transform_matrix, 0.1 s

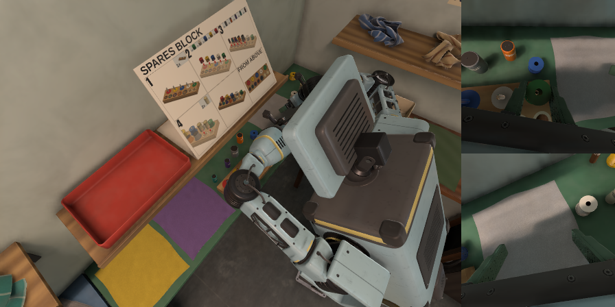R 515 -365 87, 49 -14 -86, -26 -96 0, 110. L 519 -141 97, 55 -23 -81, -38 -93 1, 37. Base. Camera 235 456 969, 35 -41 -84, -82 -57 -6
right matrix: 0.830 -0.264 0.491 0.515 -0.225 -0.964 -0.139 -0.365 0.511 0.005 -0.860 0.087; gripper: 0.110
left matrix: 0.747 -0.377 0.547 0.519 -0.300 -0.926 -0.228 -0.141 0.593 0.007 -0.805 0.097; gripper: 0.037
base: 0.000 0.000 0.000

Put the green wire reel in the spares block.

right matrix: 0.830 -0.264 0.491 0.515 -0.225 -0.964 -0.139 -0.366 0.511 0.005 -0.860 0.087
left matrix: 0.751 -0.377 0.543 0.519 -0.304 -0.926 -0.223 -0.141 0.587 0.003 -0.810 0.097; gripper: 0.026
